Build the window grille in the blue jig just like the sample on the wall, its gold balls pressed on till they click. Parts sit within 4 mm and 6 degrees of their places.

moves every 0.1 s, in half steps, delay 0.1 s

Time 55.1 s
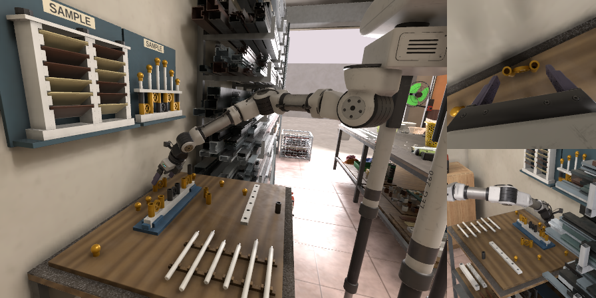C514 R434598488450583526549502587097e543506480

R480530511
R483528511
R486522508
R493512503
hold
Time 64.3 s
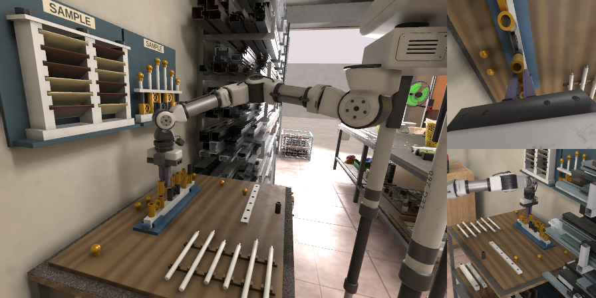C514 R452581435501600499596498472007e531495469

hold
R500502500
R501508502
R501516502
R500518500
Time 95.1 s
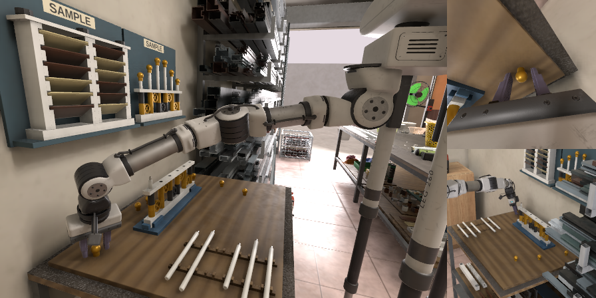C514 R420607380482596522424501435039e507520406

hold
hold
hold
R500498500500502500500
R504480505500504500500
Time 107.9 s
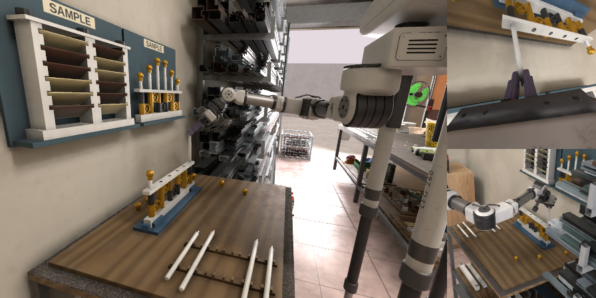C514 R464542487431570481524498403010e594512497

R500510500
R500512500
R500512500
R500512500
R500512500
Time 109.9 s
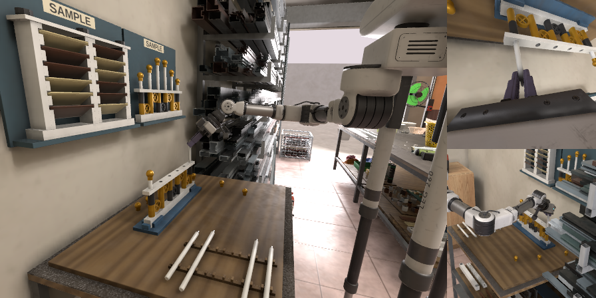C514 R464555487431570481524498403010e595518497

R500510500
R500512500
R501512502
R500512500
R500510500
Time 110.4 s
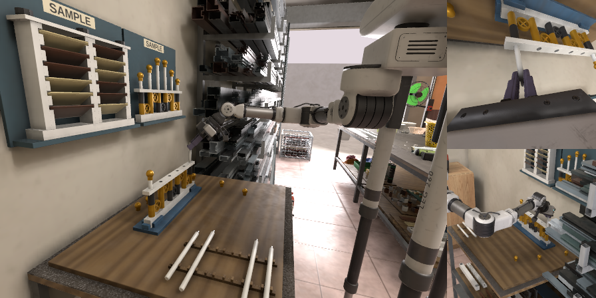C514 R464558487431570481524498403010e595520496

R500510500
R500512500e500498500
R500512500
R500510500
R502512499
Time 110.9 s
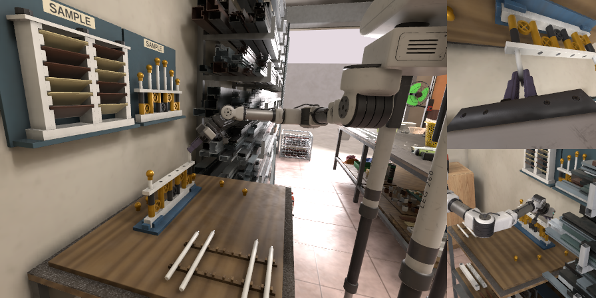C514 R464560487431570481524498403010e595521496

R500512500
R500510500
R500510500
R500512500
R500512500
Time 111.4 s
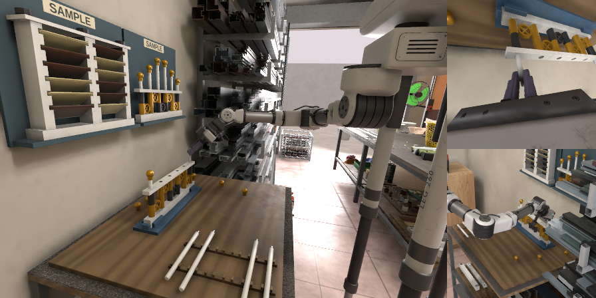C514 R464564487431570481524498403010e595523496

hold
hold
hold
R501512502
R500522500
R500526500
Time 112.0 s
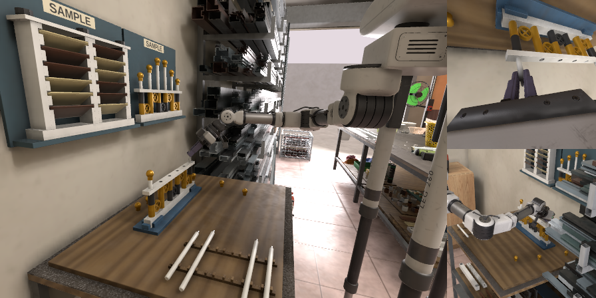C514 R464566487431570481524498403010e595524496

R500520500
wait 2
R500500500
hold
R500500500500500500516
hold
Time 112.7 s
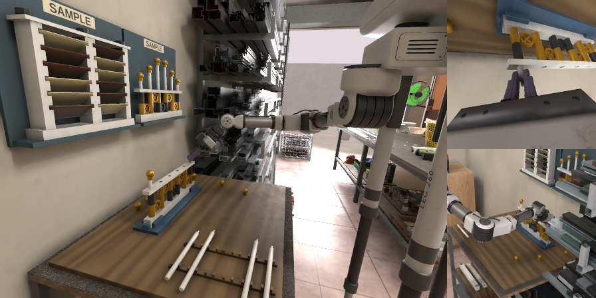C514 R464570487431570481524498403010e595527495

hold
hold
hold
hold
R503498500
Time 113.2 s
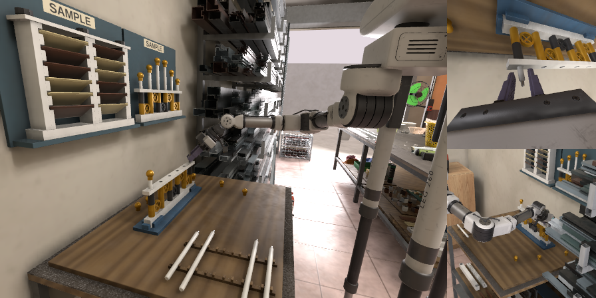C514 R464570487431570481524498403026e595527495

R515488503
R526476507e524480504
R530474515500500497500e527478504
R524484524501502494500e515482503
R512508544503506487500e493484503
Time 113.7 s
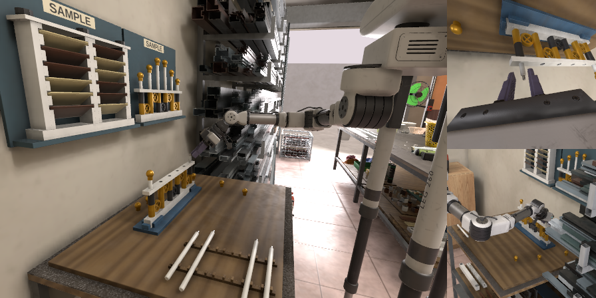C514 R469566489432571482524498403026e599524496

R500532561502510480513e470484504
R493552575503514475500e451484503
R492560583503516472500e437484502
R494564585503516469500e431490497
R494568579503516469500e423494493
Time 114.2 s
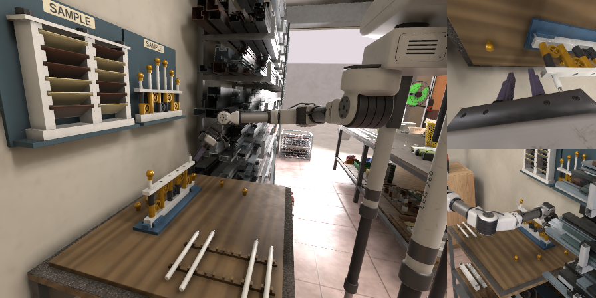C514 R469577507447584490513496401036e590520496

R495574571505518471500e422500489
R497572564504516473500e421508484
R498558548504512479500e437512482
R498542530503508485500e452506485
R500524513
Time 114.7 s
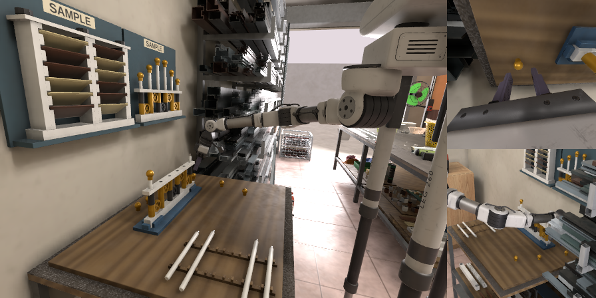C514 R467594522467594497500497400039e571521493

hold
hold
hold
R496512501
R491524502
R489534499
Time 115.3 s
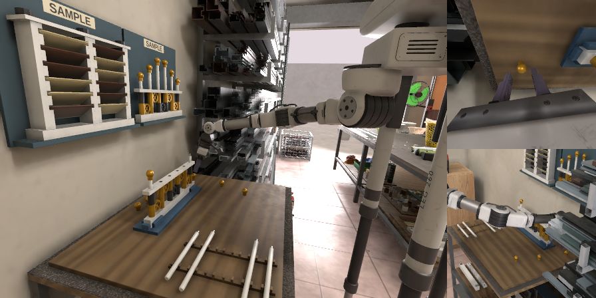C514 R467597524469595498499498400039e567522491

R487536500
R490534500500502500500
R492526499500502500460
R494514499
hold
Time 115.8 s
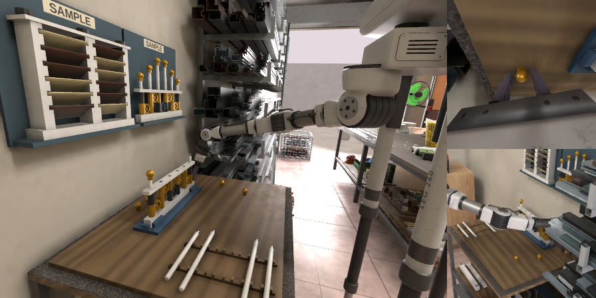C514 R465605523469595498498497400039e562527488

R500500500
hold
hold
hold
hold
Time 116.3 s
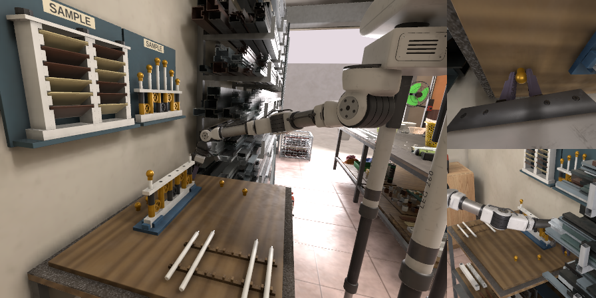C514 R464606523469595498498497400021e562527488

R500496500500498500500
R503478500500496500500
R506456498500490500500
R514434492500478500500e522466518
R517422483500466500500e531458519
R513414462500456500500e527460517
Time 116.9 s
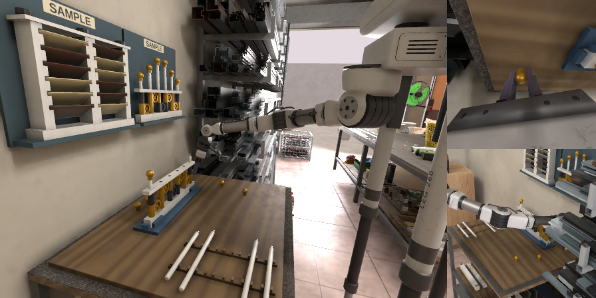C514 R466598523469595496506498400021e565523490

R504416441498452501500e518460513
R496420428499454498500e511460507
R493426421499454498500e503468503
R492428419500454500500e494470502
R492428419498454501500e493466501
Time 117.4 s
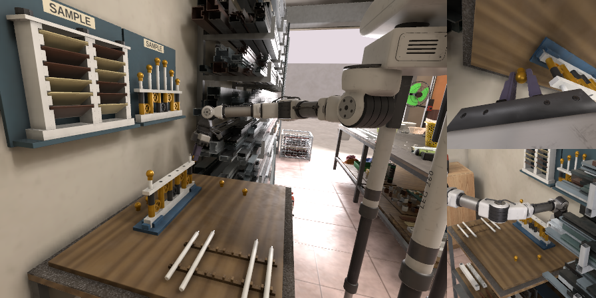C514 R467578510472595485542498409021e570513493

R492430419497456500500
R493434424499458498500
R494446441500468500500
R497466461500478500500
R498484481500488500500
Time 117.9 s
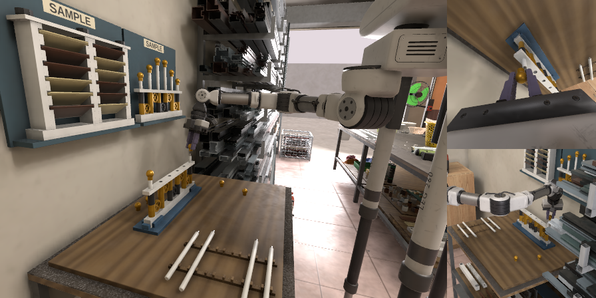C514 R465559488480595475576499435021e567505493

R498494494
hold
R500500500
R500502500
R500514500
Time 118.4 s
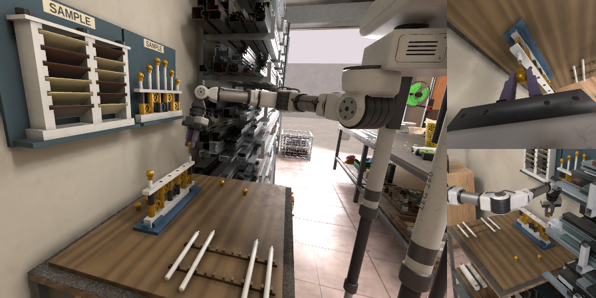C514 R465556486481595474579499439021e566504492

R500524500497500500500
R499526498
R499524498
R500520500e500504500
R501516502
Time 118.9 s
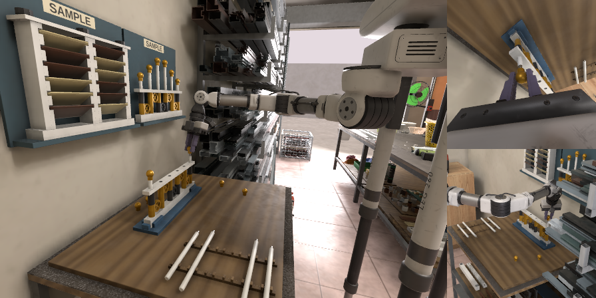C514 R465562486481594473579498439021e566508492

hold
hold
hold
R499506498
R499512498
R500514500
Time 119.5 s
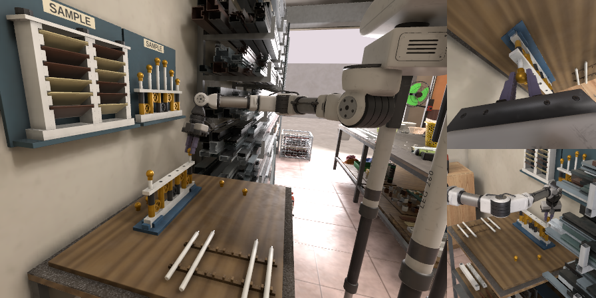C514 R465564486481594473579498439021e566508492

R500514500
hold
hold
R500508500502502499512
R500502500502502499517
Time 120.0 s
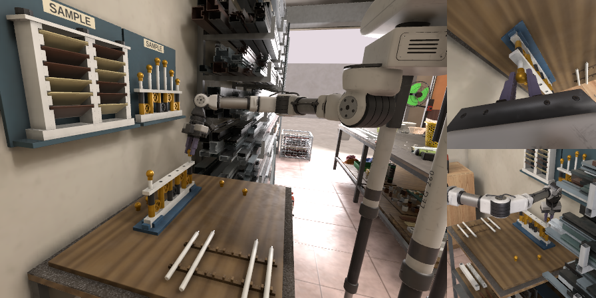C514 R465565486481594473579498439021e566509492

hold
R500500500
hold
R500494500
R500478500
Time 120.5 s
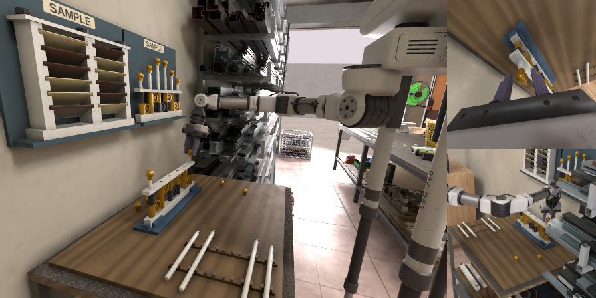C514 R465565486481595474579498438038e566509492

R500458500e498476501
R501448492498498501500
R505452481496496501500
R509480457493494503500
R513514436491492505490e523514507
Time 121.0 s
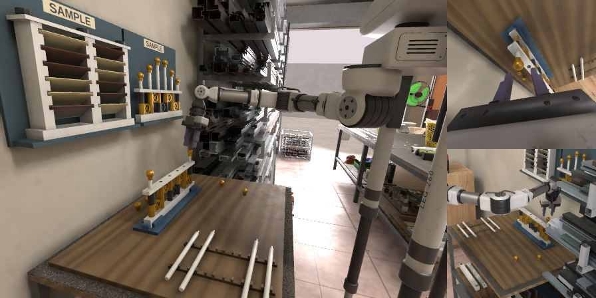C514 R466555484481594472580498439038e567504493

R517540419489490506500e523532507
R518550411487488506500e522540505
R519554405485488507500
R519554405485488507500
R519552405485488507500
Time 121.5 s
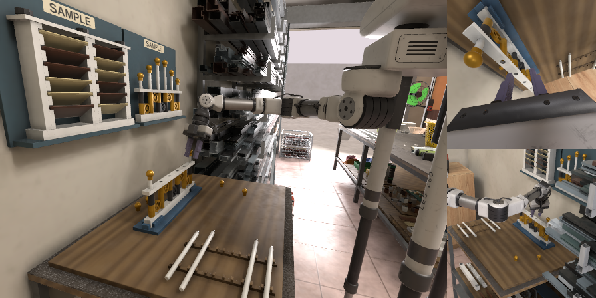C514 R470562466479590462584497446034e572513494

R520554407486488508500e513552494
R520554407486488508500e512548493
R522554406487486506500e507552489
R520554404487486506500e504558486
R519552405486488508500e503556485
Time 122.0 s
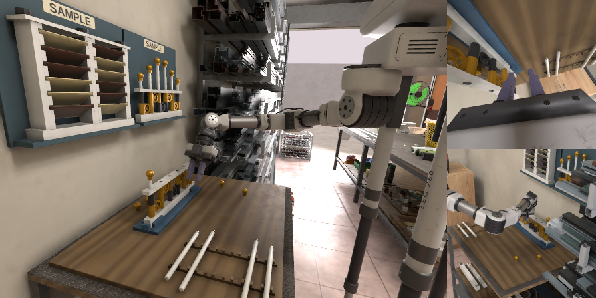C514 R475576441478583449590497456028e576527493

R520552407485488507500e503556482
R521552408485488507500e501556479
R520552407488488507500e498556476
R519550412488488507500e497552477
R516538431489490506500
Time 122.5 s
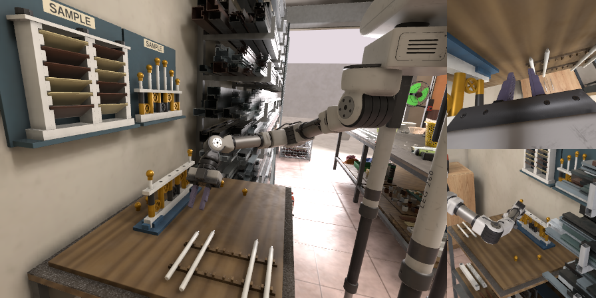C514 R481591414480574436595498468028e576542487

R511526453493494503500
R504514476
R502506493
hold
hold
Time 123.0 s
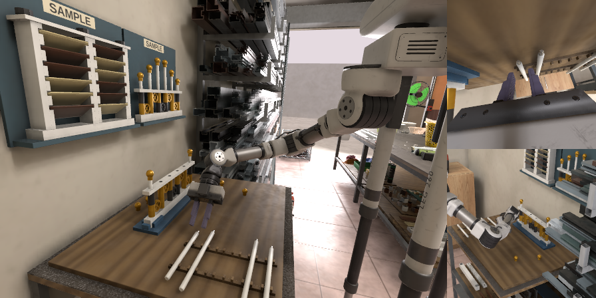C514 R484597403481570431596499473028e575549484

hold
R497508493
R495518484
R493526475
R492528473
R493524475
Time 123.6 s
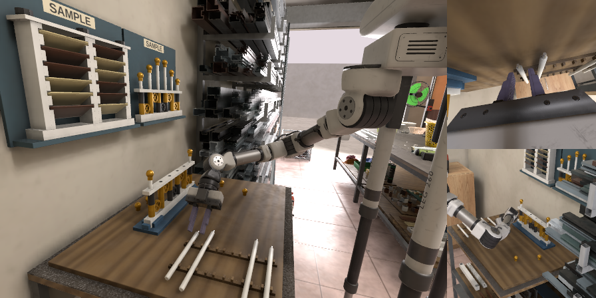C514 R483601400481570431596499473028e574551482

R495520484500500500472
R497510490
hold
R500500500
hold
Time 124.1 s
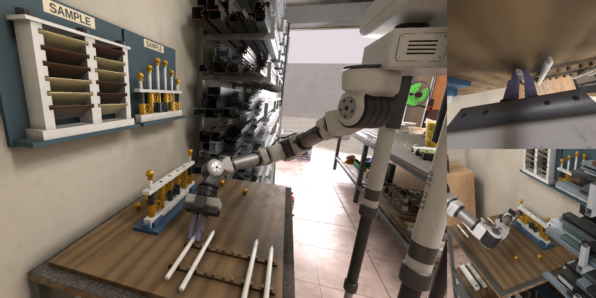C514 R482605396481570431596499473011e571553480

hold
R500496500
R501478502e496484508
R499456506504498502500
R494438525515490506500
R491430546526480513500
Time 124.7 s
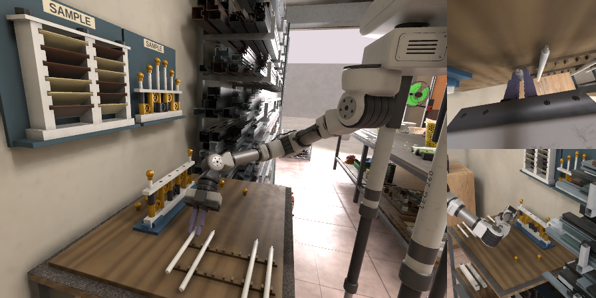C514 R482599397481571432597500474011e571550482

R488430561534474516500
R486430565539472517500e473408527
R484430567539472517500e475404523
R483428568539472517500
R485428568539472517500
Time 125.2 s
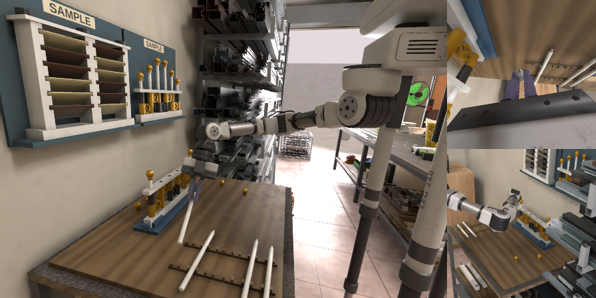C514 R478580413483587454598520501011e565528489

R484428569541472519500
R482428571541472519500e499416508
R481428569539472517500
R483428568539472517500
R483426568539472517500
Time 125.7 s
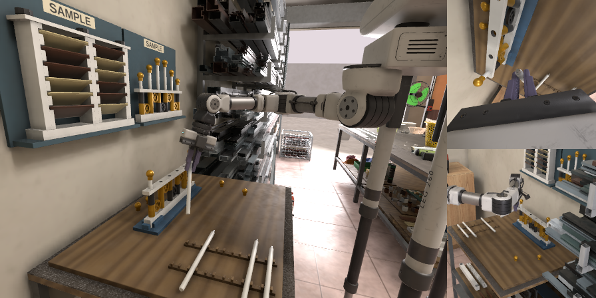C514 R473561431475595483589530535011e563507491

R481424569541472519500e514428499
R481424569541474519500
R481426569541474519500
R480430568539472517500
R480438570539472517500
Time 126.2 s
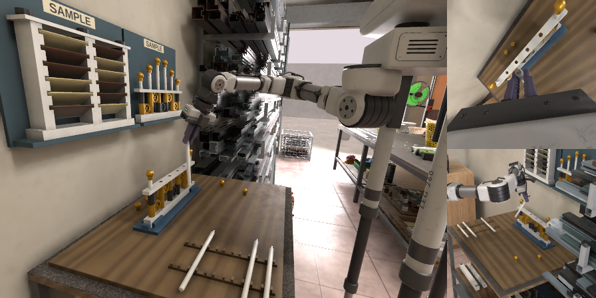C514 R468542449459591510571525566011e568490492

R478450572541472519500
R478468574541472519500e537480504
R478486574539474517500e535490505
R482500563531478513500
R486508547523484510500
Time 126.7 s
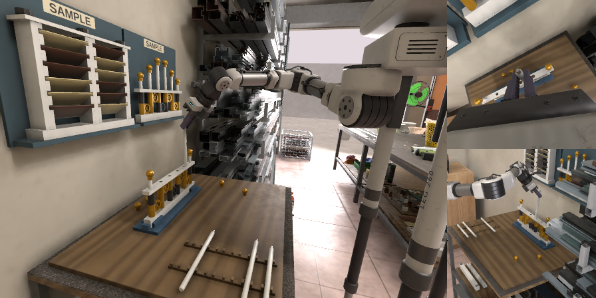C514 R462533469441576528549507587011e577484493

R493508526512492506500
hold
hold
R500500500500500500500
R500502500
R499506498
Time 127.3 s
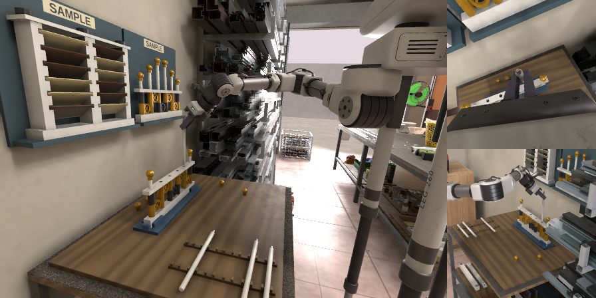C514 R461534473436571530544502590011e580485494

R499508498
R500510500
R500512500
R502512499
R500510500
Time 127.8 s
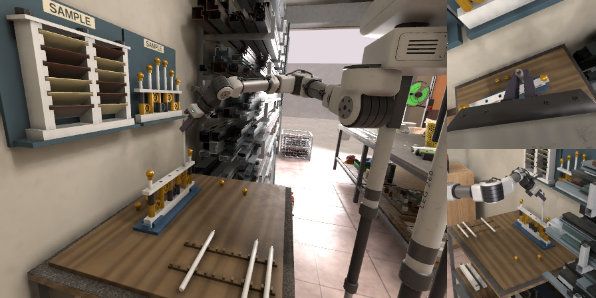C514 R460536473436571530544502590011e579487494

R500510500
R500510500
R500512500
R501510502
R501506502
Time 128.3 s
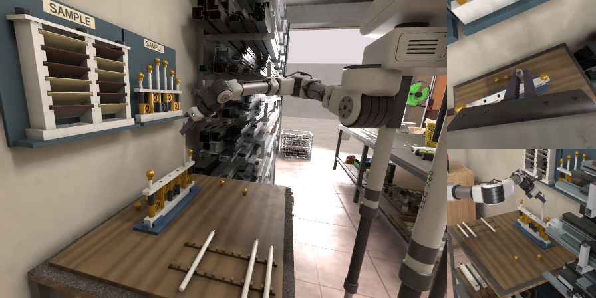C514 R460539473436571530544502590011e579488494

R500502500
hold
hold
R500518500
R500536500
R500550500
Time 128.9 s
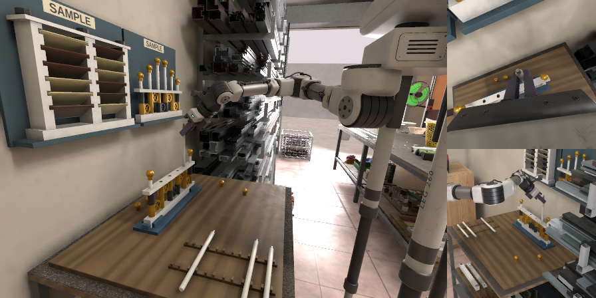C514 R461541473437571530544502590011e579490494

R500552500
R500554500
R500554500
R502550499e496524501
R502544499
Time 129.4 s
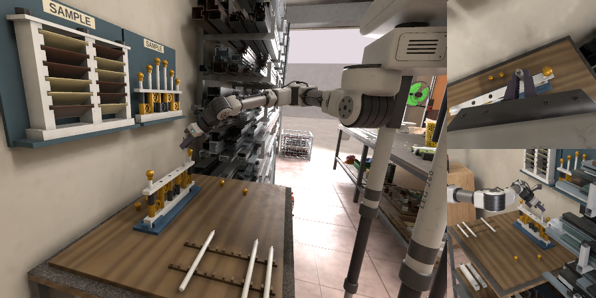C514 R460555473436571530544502590011e578498495

R502538499
R500532500
R500526500
R500518500
R500510500
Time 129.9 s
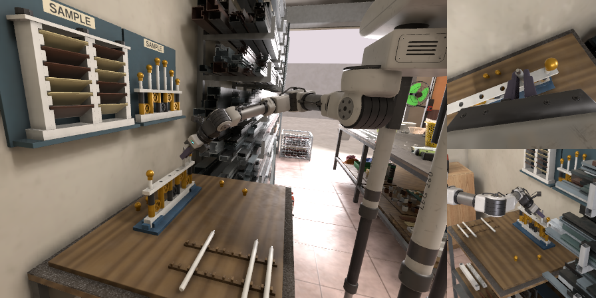C514 R460565473436571530544502590011e577504495

hold
hold
R500502500500500500516
hold
hold
hold
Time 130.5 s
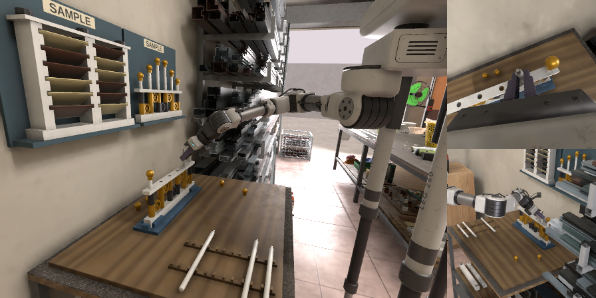C514 R460566473436571530544502590011e577504495

hold
hold
R507490497
R521476491
R533454484
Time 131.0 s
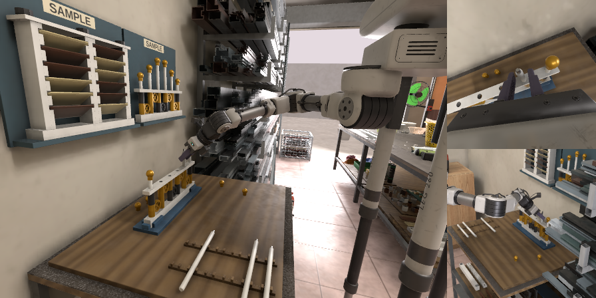C514 R461566473436571530544502590027e577504495

R541434480499502498500
R533428484498506494507
R514436489498510491500
R490460485497512490500
R467494478496514485500
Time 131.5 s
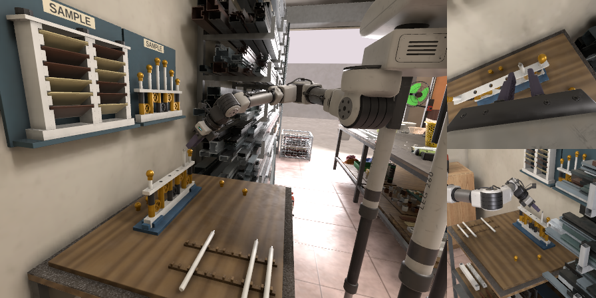C514 R469550469440573532548501588027e581493495

R449526469495514484500
R437552463495516484500
R432566460496516485500
R432570457497516484500e391532454
R433572459496514485500e394532444
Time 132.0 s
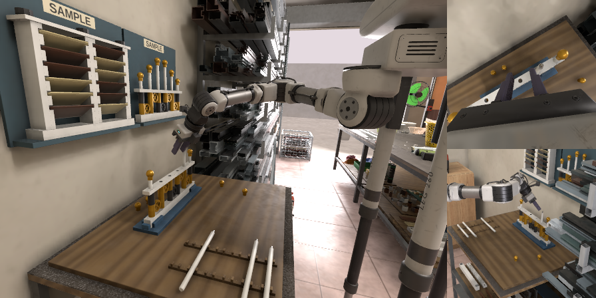C514 R458556462454582535558498582034e557495488

R433570459496514485500e403540440
R434574463496516485500
R437578466496516485500
R443582477496516485500
R454588491496516485500
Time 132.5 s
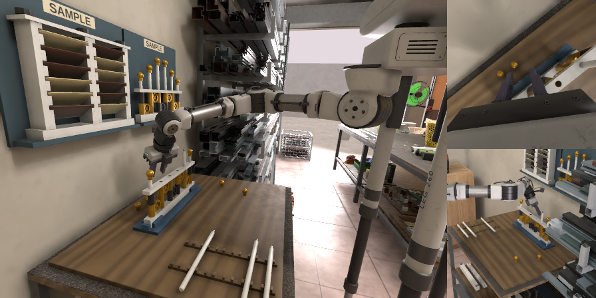C514 R439578450474589537569490572034e532507471

R468580505497514487500e455546438
R483562514498510491500e475532459
R493536513499506496500
R499516508
hold
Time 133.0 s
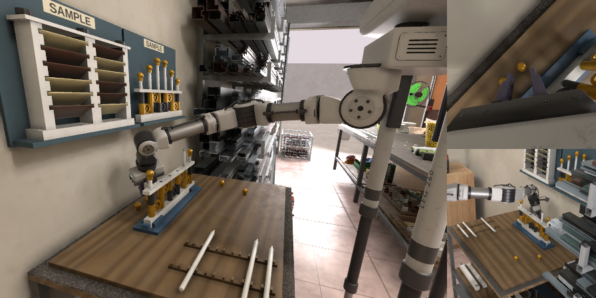C514 R432596450488592537575484564034e521518456

hold
hold
R498512504
R496524508
R496534514
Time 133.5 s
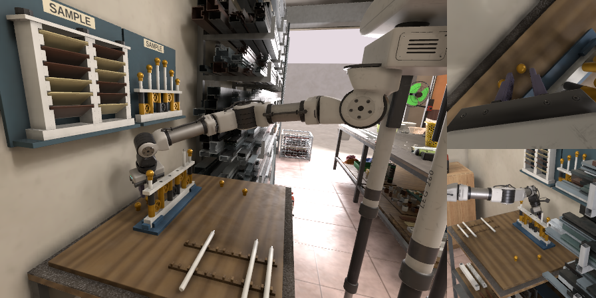C514 R432598451488592537575484564034e521518456

R494536515
R496532514
R498524510
R499514506
R500504503
